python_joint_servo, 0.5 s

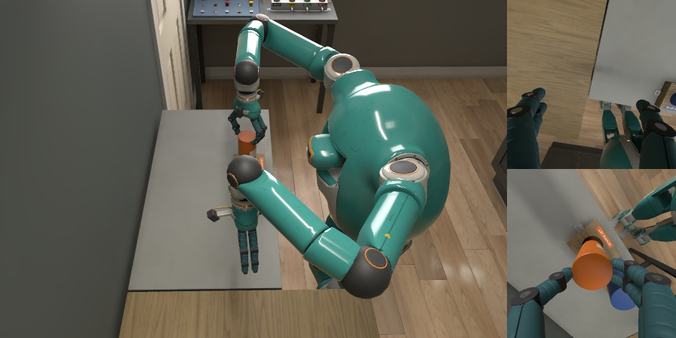R joints 89 73 -59 130 102 -94 -59, 341 -193 169, 0 -1 -100, -74 67 0, 52, tips 0 -35 146, 12 35 147, -12 34 147. L joints 94 77 -61 111 -74 100 -33, 420 254 228, 0 0 -100, 0 -100 0, 126, tips 0 75 145, 12 -74 147, -12 -74 147. Torso joints 473. Base. Camera 521 887 1119, -13 -69 -71, -98 17 1
right.servo_j([1.547, 1.276, -1.034, 2.274, 1.789, -1.644, -1.038])
right.gripper.move(0.052)
right.move_thumb(0.000, -0.035, 0.146)
right.move_index(0.012, 0.035, 0.147)
right.move_middle(-0.012, 0.034, 0.147)
left.servo_j([1.645, 1.351, -1.058, 1.930, -1.295, 1.739, -0.578])
left.gripper.move(0.126)
left.move_thumb(0.000, 0.075, 0.145)
left.move_index(0.012, -0.074, 0.147)
left.move_middle(-0.012, -0.074, 0.147)
torso.move(0.473)
base.move(0.000, 0.000, 0.000)

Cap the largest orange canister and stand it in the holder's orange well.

right.servo_j([1.515, 1.295, -1.038, 2.296, 1.772, -1.621, -1.045])
right.gripper.move(0.037)
right.move_thumb(0.000, -0.018, 0.142)
right.move_index(0.012, 0.021, 0.144)
right.move_middle(-0.012, 0.021, 0.144)
left.servo_j([1.644, 1.352, -1.058, 1.930, -1.295, 1.739, -0.580])
